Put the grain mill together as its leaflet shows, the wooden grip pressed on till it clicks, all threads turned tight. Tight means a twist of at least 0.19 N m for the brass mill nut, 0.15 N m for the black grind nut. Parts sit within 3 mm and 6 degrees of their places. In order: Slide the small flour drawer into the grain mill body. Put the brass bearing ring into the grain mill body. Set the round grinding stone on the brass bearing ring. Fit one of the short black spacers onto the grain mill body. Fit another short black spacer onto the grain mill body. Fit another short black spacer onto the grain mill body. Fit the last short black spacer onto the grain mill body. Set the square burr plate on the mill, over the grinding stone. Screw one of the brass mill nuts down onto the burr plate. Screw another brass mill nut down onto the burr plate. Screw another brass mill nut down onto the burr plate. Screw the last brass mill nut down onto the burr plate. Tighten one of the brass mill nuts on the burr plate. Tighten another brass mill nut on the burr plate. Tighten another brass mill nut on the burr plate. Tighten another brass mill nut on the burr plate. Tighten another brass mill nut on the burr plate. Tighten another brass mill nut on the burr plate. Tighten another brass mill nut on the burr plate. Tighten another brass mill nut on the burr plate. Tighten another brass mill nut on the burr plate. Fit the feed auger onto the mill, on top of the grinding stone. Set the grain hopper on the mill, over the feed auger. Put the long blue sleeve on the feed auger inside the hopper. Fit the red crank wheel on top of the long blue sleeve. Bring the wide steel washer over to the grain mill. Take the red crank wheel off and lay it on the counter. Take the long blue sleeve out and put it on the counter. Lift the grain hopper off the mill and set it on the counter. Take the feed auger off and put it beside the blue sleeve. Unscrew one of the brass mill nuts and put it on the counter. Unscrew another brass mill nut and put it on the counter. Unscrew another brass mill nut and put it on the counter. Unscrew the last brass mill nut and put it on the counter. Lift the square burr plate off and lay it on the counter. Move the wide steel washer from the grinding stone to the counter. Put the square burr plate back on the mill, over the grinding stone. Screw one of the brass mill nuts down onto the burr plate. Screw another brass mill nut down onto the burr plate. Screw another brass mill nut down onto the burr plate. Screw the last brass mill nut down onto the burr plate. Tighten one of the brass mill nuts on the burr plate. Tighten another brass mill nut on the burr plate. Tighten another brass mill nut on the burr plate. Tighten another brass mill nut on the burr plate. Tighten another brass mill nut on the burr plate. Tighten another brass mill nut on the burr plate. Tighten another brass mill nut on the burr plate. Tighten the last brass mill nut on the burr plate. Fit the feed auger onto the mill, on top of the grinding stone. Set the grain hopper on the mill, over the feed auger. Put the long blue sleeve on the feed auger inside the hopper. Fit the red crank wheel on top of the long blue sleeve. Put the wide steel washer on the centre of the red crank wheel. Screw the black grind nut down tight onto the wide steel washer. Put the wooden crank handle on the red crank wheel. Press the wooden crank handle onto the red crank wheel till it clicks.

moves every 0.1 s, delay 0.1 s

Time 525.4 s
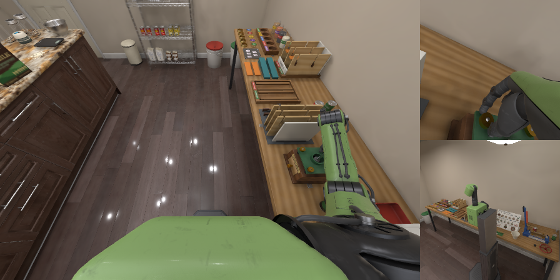C558 R644652333500600500595500468000t502536625i528558625m507544570r490541562e600608269 E500558

Ri495487495
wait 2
Rt512513497i495487495
hold
Rt512514497
Ri496487495
Rt508517496i497485494
Rt502510498i499493497
Rt497501499i503501499
Rt496498500i503504500
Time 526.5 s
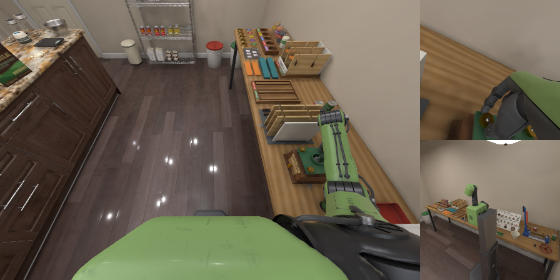C558 R644652333500600500595500469003t505533625i526559625m507544570r490541562e600608268 E500558

Rt499496499i500505500
Rt505495500i494506500
Rt510495500i490505500
Rt511496500i490503500
